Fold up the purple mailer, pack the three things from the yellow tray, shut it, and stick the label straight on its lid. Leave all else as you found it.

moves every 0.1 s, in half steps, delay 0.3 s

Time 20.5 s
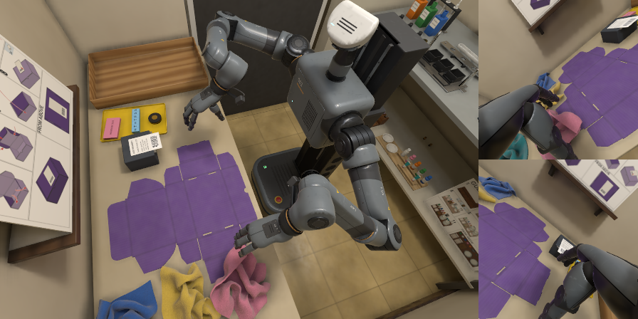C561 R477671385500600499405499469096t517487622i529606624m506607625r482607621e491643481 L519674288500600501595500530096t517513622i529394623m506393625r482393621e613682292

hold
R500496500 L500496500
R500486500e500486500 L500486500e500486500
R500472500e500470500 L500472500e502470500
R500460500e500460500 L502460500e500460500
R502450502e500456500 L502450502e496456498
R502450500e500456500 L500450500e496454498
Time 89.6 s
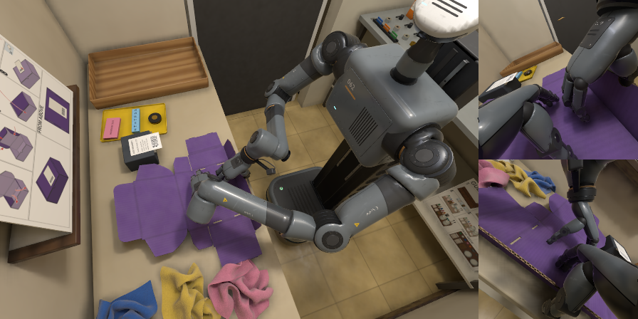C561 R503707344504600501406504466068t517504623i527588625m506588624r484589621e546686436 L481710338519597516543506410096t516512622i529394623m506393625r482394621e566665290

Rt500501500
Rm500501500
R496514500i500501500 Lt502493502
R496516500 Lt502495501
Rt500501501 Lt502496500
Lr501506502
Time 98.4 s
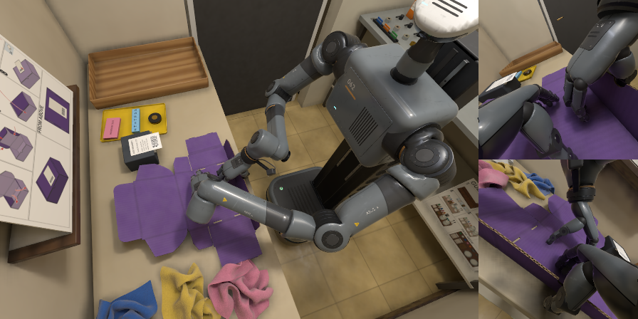C561 R503708344502600500406502466057t517511624i527586624m506582624r485578621e547686436 L481710338519597515542506410096t517512621i529394623m506393625r482393621e566665290

Lr500503500
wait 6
Lr500504501
hold
hold
hold
hold
Lr500504502
hold
hold
hold
hold
hold
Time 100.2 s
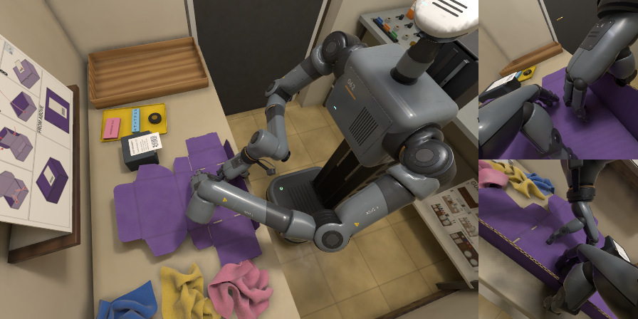C561 R503708344502600500406502466057t517511624i527586624m506582624r485578621e547686436 L481710338519597515542506409096t517512621i529394623m506393625r482393621e566665290

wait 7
Lr500504501
hold
hold
hold
hold
hold
R498516502 L498486492t501485504i500504502m500505500r501506500
R496516500 L495452480504496500500t500480503i499510501m500511500r501511500
L489446468506490512500i499511501m500512500r501511500
L491466462511484522500t499493499i499511500m500512500r501511500e539510459
L491480452511482526500t499500499i499510500m500511500r501510500e549518461
L486482446511482526500t500500499i500504500m500505500r500504500
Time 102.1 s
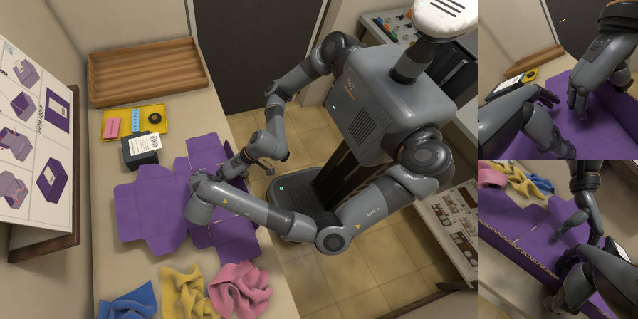C561 R502708344502600500406502466056t517510624i527584624m506581624r485578621e547686436 L480703336517597517544508410079t518497624i528402625m506401625r483402621e566664288

L484486444513482526500t500501500i500499500m500500499r500503500
L484486444511482528500t500487500i500505500m500503500
L484486444511482528500t500499500i500502500m500503500
L482486443511482528500t500495500i500503500
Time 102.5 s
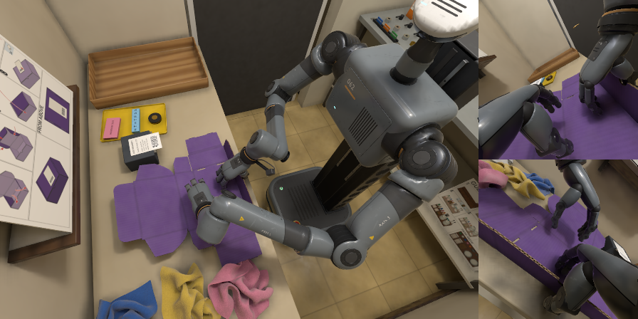C561 R502708344502600500406502466056t517510624i527584624m506581624r485578621e547686436 L477698325496596526553524419065t517493623i527412625m506411625r484412621e576667280

L482488445511482528500t500506500i500499500
L484488446511482528500
L484486446511484526500
L482488447511484526500
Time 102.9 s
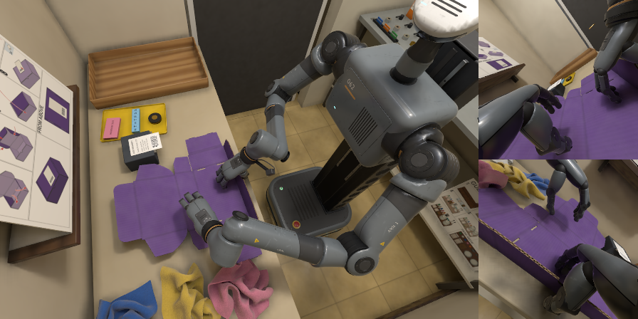C561 R502708344502600500406502466056t517510624i527584624m506581624r485578621e547686436 L473694313471590532556543429058t517488624i527414625m506414624r484413621e585672277

L482490449511482528500
L483496451511482528500
L478508449509484524500
L473526451507488518500
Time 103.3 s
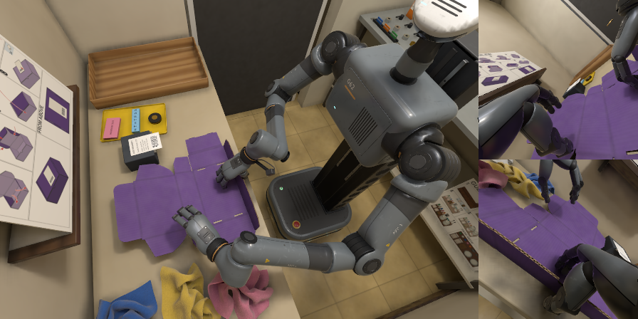C561 R502708344502600500406502466056t517510624i527584624m506581624r485578621e547686436 L469690301449579534554560441062t517493624i527414625m506414624r484413621e591676277

L465554455504494510500
L461570465
L464550491
L466520513
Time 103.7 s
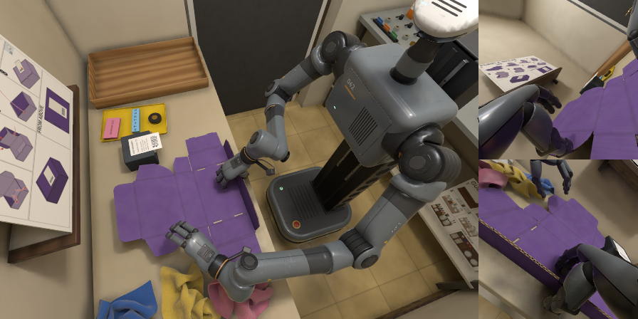C561 R502708344502600500406502466056t517510624i527584624m506581624r485578621e547686436 L464694290434568532549572450062t517493624i527414625m506414624r484413621e592680281

L469506521
L471506523
L471506521500498500500
L473502521500500502500t500497500i500502500m500503500r500502500
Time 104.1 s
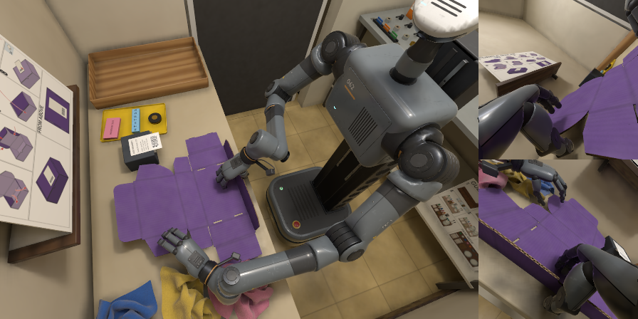C561 R502708344502600500406502466056t517510624i527584624m506581624r485578621e547686436 L456702290433567533548572451062t517493624i527414625m506414624r484413621e582677285

L494486516496508512500t500495500i500504500m500505500r500505500
L514464512493514524500t500499500m500505500
L526462511489518526500t500501500i500504500m500505500r500505500
L528464511487518526500i500504500m500505500r500505500
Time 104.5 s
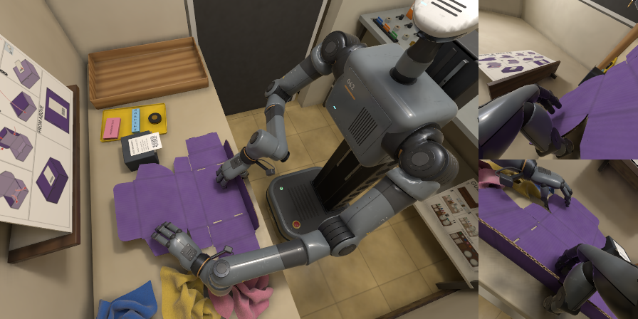C561 R502708344502600500406502466056t517510624i527584624m506581624r485578621e547686436 L451702294432566533547573450061t517493624i527415625m506416624r484415621e576674288

L528466511487518528500i500505500r500505500
L528468511487520528500t500498500i500500499m500499500r500504500
L530474513487520526500t500490500i500503500m500501500r500504500e510502490
L530478513485518526500t501478499i499508499m500504499
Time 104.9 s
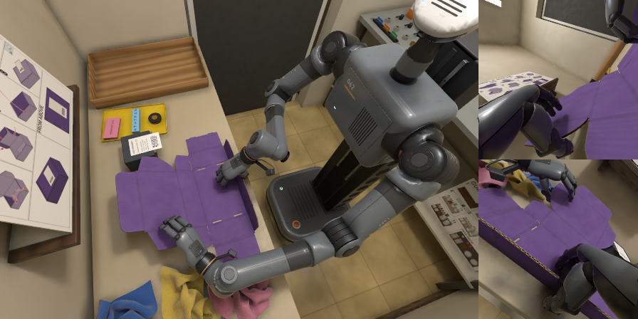C561 R502708344502600500406502467056t517510624i527584624m506581624r485578621e547686436 L456693297424554537524575439056t516494623i527420625m506422624r485421621e579677288

L530480513485518526500t502467495i499515498m500508498
L530480513485518526500t502474495
Rr500499500 L530482515483518525500t501482496i499511498m500510499r500502500
L534486515483518525500t498514503i501491502m500496502r500499500
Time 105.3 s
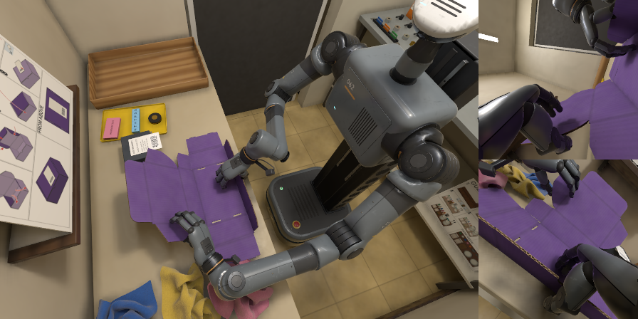C561 R502708344502600500406502467056t517510624i527585624m506581624r485578621e547686436 L463688299420542542499570429041t518483623i526427624m506425624r485425621e582678286

L536490515483516527500t498520504m500494502
L536494515481514527500t499520503
L536498515481514525500t500511500
L538500515481514525500t500501500i500501500m500502500r500502500
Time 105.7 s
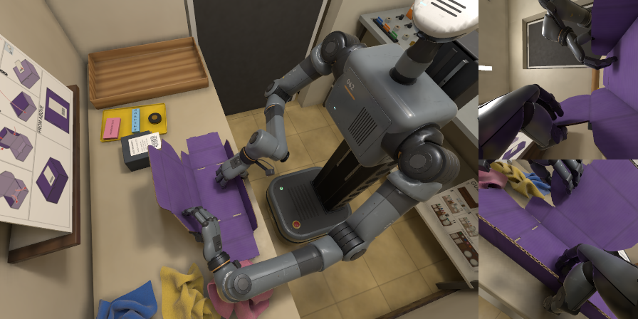C561 R502708344502600500406502467056t517510624i527585624m506581624r485577621e547686436 L471683303418531548476558422028t517475623i526431624m506429624r485426621e585679286

L538502513481514525500t500496500i500502500m500502500
L538504513481514525500t501493500
L536506513481516525500t501492500
L536510513479516525500t501498500i500501500r500503500e522504489
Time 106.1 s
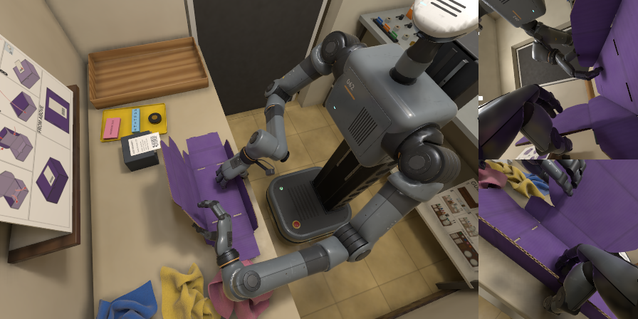C561 R502708344502600500406502467056t517510624i527585624m506581624r485577621e547686436 L479682306418522553458539418047t516490624i526426625m506426625r485426621e589682286

L536512513479514525500t501491499i500505499m500502499r501506500
L538514513479514525500t501479497i499511498m500505499
L536516513479512525500t502468493i499515496m500508498
L534522513481510525500t502473492i499512496m500507498
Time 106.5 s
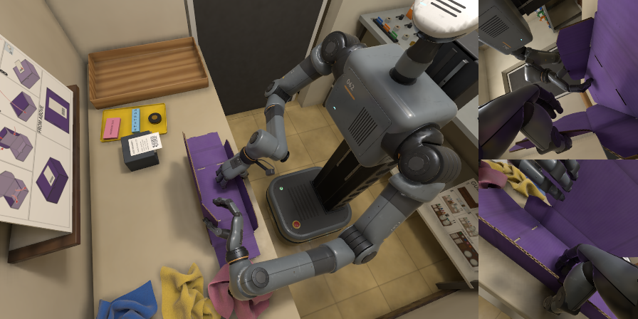C561 R502708344502600500406502467056t517510624i527585624m506581624r485577621e547686436 L488683309421515559443516419044t517488624i526428625m506427624r485428621e594683284

L538528515483508525500t500508502i501490502m500496501r500496500
L541530517487506524500t500513503r500496499
L526520511494502514500t500514503
L506508502500500504500t500508501r500499500
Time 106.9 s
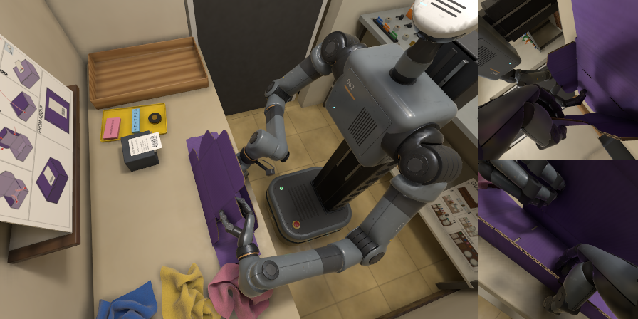C561 R502708344502600500406502467056t517510624i527584624m506581624r485577621e547686436 L496687311423508564436492424011t517467621i525443621m506435622r485431622e600685284

hold
Lt500501500
Lt501499500
Lt501497500
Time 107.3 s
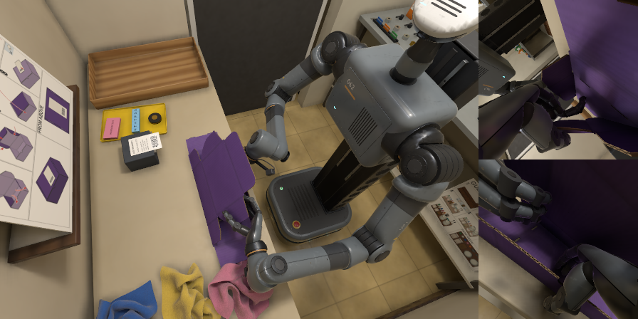C561 R502708344502600500406502467056t517510624i527585624m506581624r485577621e547686436 L501690313424504565436482425038t516483624i526428625m506428624r485428621e606688286

Lt501496500
L496504498t500495499
Lt500495499
L498502500t501495499
hold
Lt501496500
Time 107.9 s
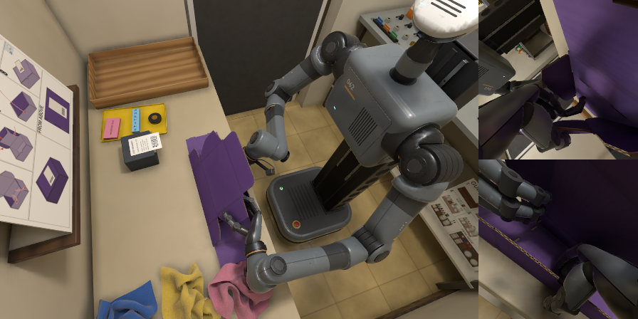C561 R502708344502600500406502467056t517510624i527585624m506581624r485577621e547686436 L501690313424504565436483425037t517482624i526428625m506428624r485428621e606688286

hold
L486494496502500492500t501498500i500499500m500499500r500499500
L466478489507498480500
L454470485515494472500
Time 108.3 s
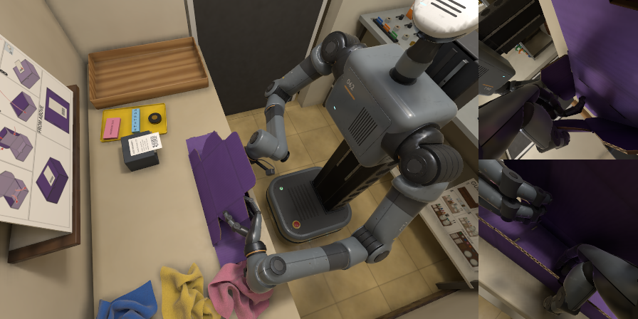C561 R502708344502600500406502467056t517510624i527584624m506581624r485577621e547686436 L501690313424504565436483425034t517479623i526428625m506428624r485428621e606688286

L456476485519490471500t500499500
L460482487521488473500t500502500i500498500m500498500r500498500
L462488487523488475500t500503500
L460490487521486475500t500503500m500498500
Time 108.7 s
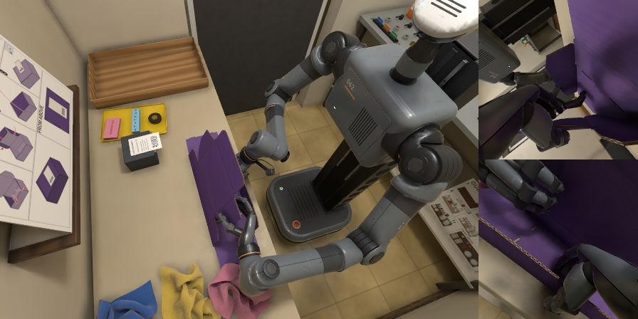C561 R502708344502600500406502467056t517510624i527584624m506581624r485577621e547686436 L494686311423511563436499423034t517478624i526427625m506428624r485427621e597684284

L458492487521484475500t500503500
L460494487521484475500t500504500i500498500m500498500r500498500
L462496485519484475500
L462500485519484473500
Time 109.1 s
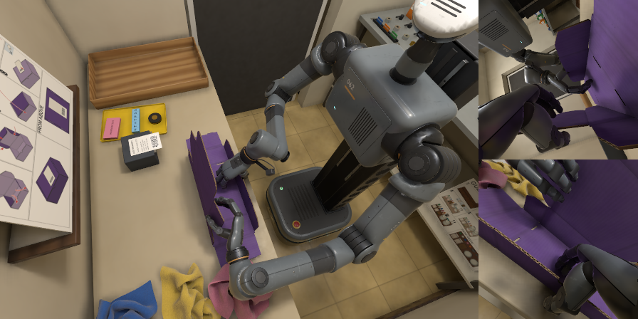C561 R502708344502600500406502467056t517510624i527584624m506581624r485577621e547686436 L486683308421516559445521419038t517480624i526426625m506426624r485425621e593683285

L460502485519486473500t500501500
L459506483519486473500
L459506483519486473500e482486497
L460510485519486473500i500499500m500499500r500499500
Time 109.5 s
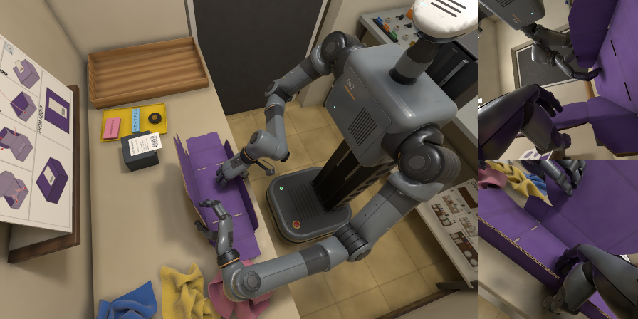C561 R502708344502600500406502467056t517510624i527585624m506581624r485577621e547686436 L478682305418523552460543419044t517484624i526424625m506424624r485424621e588681286

L461514483517484475500
L461518483517484475500t500499500
L461520483519484473500
R506504504 L483512466515488480500
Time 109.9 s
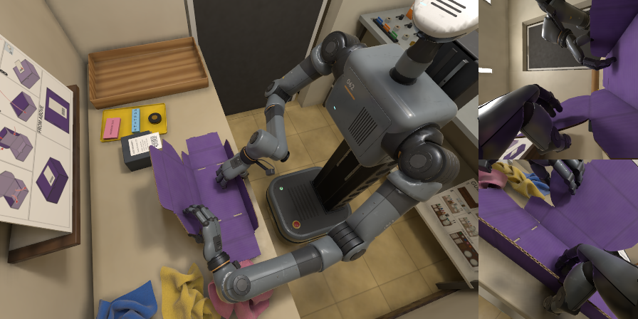C561 R502708344502600500406502467056t517510624i527584624m506581624r485577621e547686436 L469684302419533548479561424045t517485624i526424625m506423624r485423621e583678286

R516486508 L524500439
R520452507t500495500i500503500m500507500r499512500 L552490434498498494500t500506500i501494500m500494500r499494500
R518414503t500498500i500501500m500504500r499509500 L561486460492498488500t500511500i501489500m500489500r499489500
R512418516500492498500t500496500i500504500m500506500r499509500 L556486488485498480500t500516500i501485500m500485500r499485500
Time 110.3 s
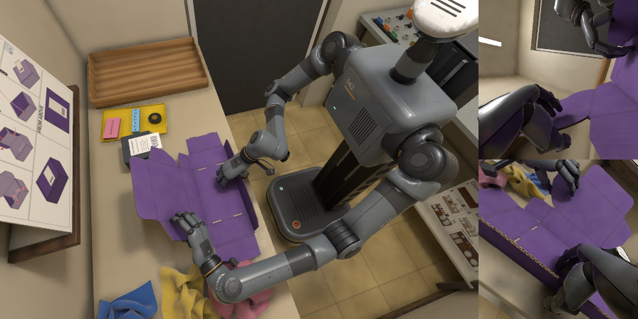C561 R503707344503600500406503466057t517510624i527586624m506581624r485577621e547686436 L462688297421542545499573431044t517484624i526423625m506423624r485423621e580676286

R505454540500478494500t500496500i500503500m500504500r500505500 L548488511483500472500t500517500i502484500m500483500r499485500e559502464
R502480558498468492500t500496500i500503500m500504500e504490564 L545488525481500471500t500516499i501486500m500483500r499484500e555492462
R502486560498466490500 L545490531481500471500t500513498i501490499m500487500r499486500
R504488560498466490500i500501500 L545492533481500471500i501493499
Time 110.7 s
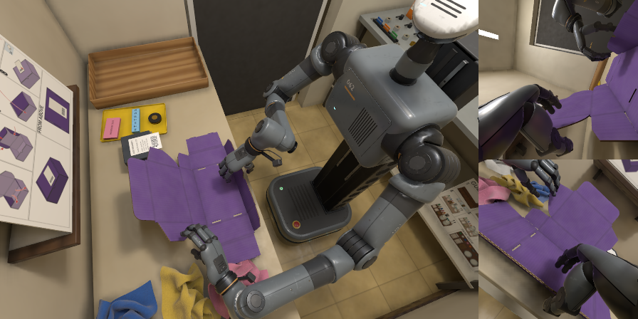C561 R506693346504600501407504464063t517507624i527587625m506586624r484586621e545685435 L474686287424551540508568428066t517494624i527412625m506412625r484412621e592679280

R504488558498466492500 L541494533481498469500m500497500
R502488558498466492500 L537498545483498468500
R502488560498466490500 L538502561483500470500
R502488560498466490500 L534506577481500471500
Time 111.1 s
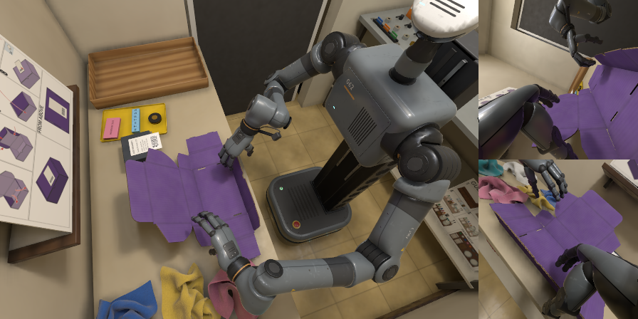C561 R507690360510599502419509441070t517504624i527589625m506590624r484590621e547683449 L485684292438573531522553419096t517512622i529396624m506394625r482393621e602676272

R502488558498466490500 L529510589481498469500
R508490558500468490500 L523514593481498469500
R514492560500470490500 L521516593481500469500
R520496551500478492500 L518512579485500474500
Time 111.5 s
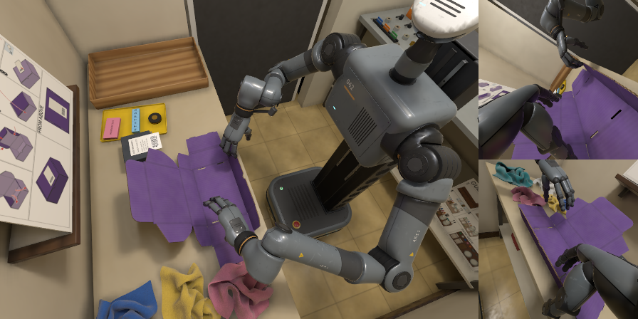C561 R508687373515599504439512422070t517504624i527590625m506590624r484590621e551681460 L494685305457588518534535413096t517513622i529394623m506393625r482393621e605672267

R521500537500490494500 L514508552490498484500
R523500525502498496500 L509504534494500490500
R523502521502500496500 L507504528496500490500
R521502521502500496500e524508507 L507506528496500490500
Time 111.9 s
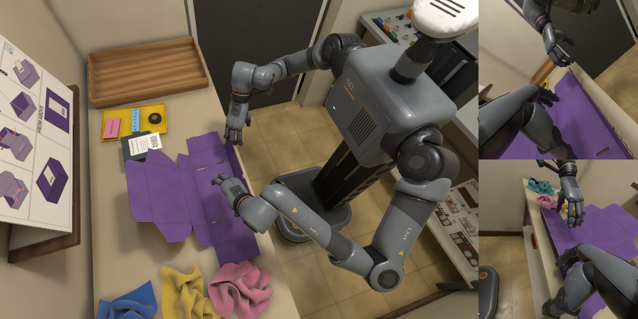C561 R511686385520598507458515410070t517504624i527590625m506590624r484590621e556678468 L499688324478597505540514409096t517513622i529394623m506393625r482393621e596669268

R519502521e537550455 L507506530494500490500
R519502519502500496500e549580404 L507504528494500492500
R512502510e532552427 L504502514498500496500
R506500502e507516472
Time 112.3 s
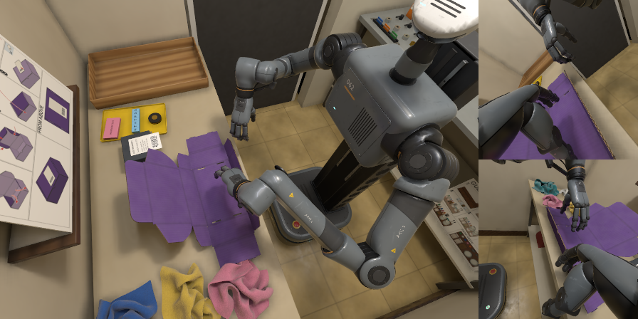C561 R516686392522597508460517410070t517504624i527590625m506590624r484590621e564683467 L501689332487599500541505409096t517513622i529394623m506393625r482393621e590669270

hold
hold
hold
hold
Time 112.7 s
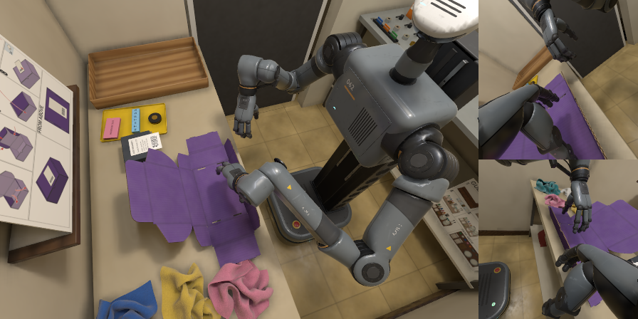C561 R518686394524597508460518410070t517504624i527590625m506590624r484590621e568690458 L502690335489599498541502409096t517513622i529394623m506393625r482393621e589668271

hold
L502498500
L502498502
hold
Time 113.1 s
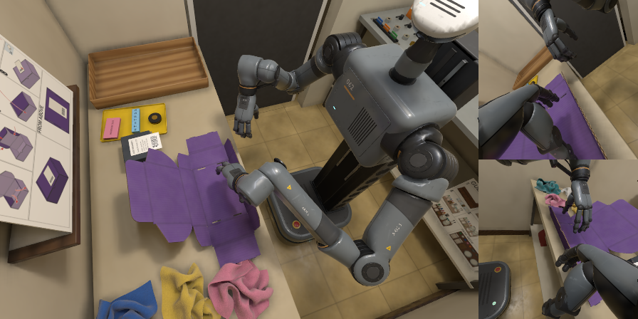C561 R518686394524597509460518410070t517504624i527590625m506590624r484590621e568690458 L502690335489599498541502409096t517513622i529394623m506393625r482393621e589669271

hold
R492528494500502502500e507488526 L498532500
R484556488500504502500e517486536 L498562500500502500500
R490568494498502506500e533496527 L498574500
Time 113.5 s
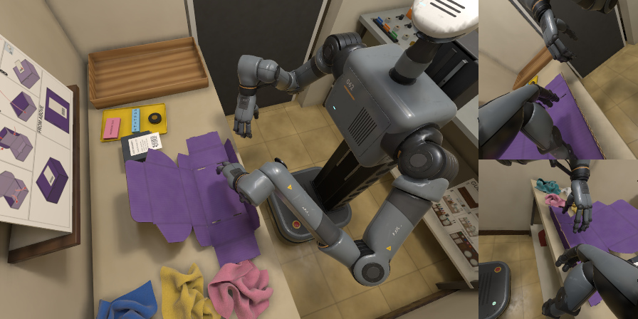C561 R518686394524597509460518410070t517504624i527590625m506590624r484590621e568690458 L502690335489599498541502409096t517513622i529394623m506393625r482393621e589668270

R498566498496500508500e547502519 L498572500
R502540500498500506500 L500554500
R498514500 L502538500
R478508497 L500534498
